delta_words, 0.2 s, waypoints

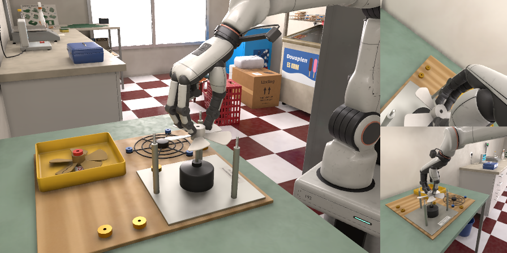R 19 280 715, 0 100 0, -91 0 -42, 24, tips 21 43 176, 34 88 178, 9 88 178, -15 61 80, -31 59 73. Base. Camera 1272, 0 37 93, 100 0 0

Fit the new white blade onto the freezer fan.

R down 5 tipaway 0 close 15t501517496i499491497m500491496r500501500l501500501 B500500500
